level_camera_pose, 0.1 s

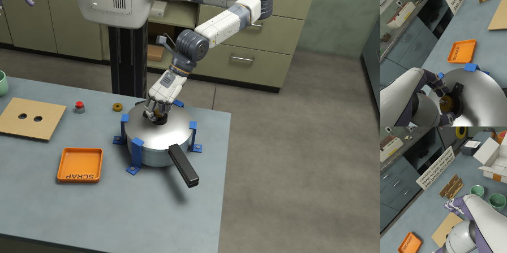R -449 622 1005, 50 58 -65, -87 33 -37, 96, tips 15 -12 123, 21 106 124, 4 106 125, -13 107 122, -28 104 102. L -14 821 845, 0 100 0, 66 0 75, 37, tips 15 -21 124, 23 -72 126, 6 -73 126, -10 -40 66, -22 -40 59. Camera 1777, 7 72 69, 100 -9 0
R388655501550558435413533463096t500500500i500500500m500500500r500500500l500500500 L496705461500600500566500575037t500500500i500500500m500500500r500500500l500500500

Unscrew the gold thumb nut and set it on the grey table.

L497705461500600500590500544037l501501501
